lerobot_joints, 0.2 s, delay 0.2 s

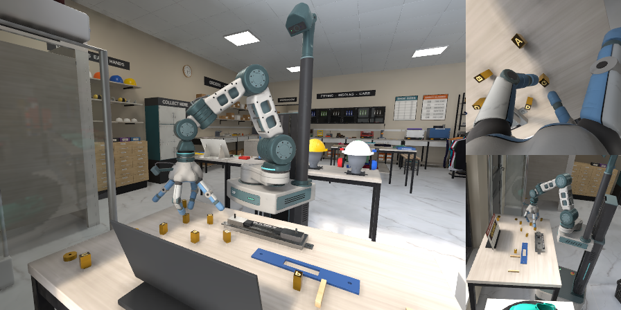R joints -72 90 16 117 0 46 129, 437 53 56, 0 0 -100, -84 -54 0, 32, tips 0 -25 157, 124 0 138, 0 26 158, -124 0 138. Torso joints 594. Base. Camera 765 706 324, -62 -77 -12, -78 63 1
{"j1.pos": -72.1, "j2.pos": 90.0, "j3.pos": 16.4, "j4.pos": 117.0, "j5.pos": -0.1, "j6.pos": 46.4, "j7.pos": 129.3, "grip.pos": 20, "thumb_x.pos": 0.0, "thumb_y.pos": -25.4, "thumb_z.pos": 157.0, "index_x.pos": 123.7, "index_y.pos": 0.0, "index_z.pos": 138.4, "middle_x.pos": 0.0, "middle_y.pos": 25.7, "middle_z.pos": 157.8, "ring_x.pos": -124.3, "ring_y.pos": 0.0, "ring_z.pos": 137.9, "t1.pos": 594.5, "forward.pos": 0.0, "left.pos": 0.0, "turn_left.pos": 0.0}

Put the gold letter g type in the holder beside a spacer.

{"j1.pos": -71.7, "j2.pos": 89.6, "j3.pos": 18.9, "j4.pos": 117.7, "j5.pos": 0.0, "j6.pos": 43.2, "j7.pos": 131.3, "grip.pos": 20, "thumb_x.pos": 0.0, "thumb_y.pos": -25.2, "thumb_z.pos": 157.0, "index_x.pos": 123.8, "index_y.pos": 0.0, "index_z.pos": 138.5, "middle_x.pos": 0.0, "middle_y.pos": 25.8, "middle_z.pos": 157.7, "ring_x.pos": -124.2, "ring_y.pos": 0.0, "ring_z.pos": 138.0, "t1.pos": 594.5, "forward.pos": 0.0, "left.pos": 0.0, "turn_left.pos": 0.0}
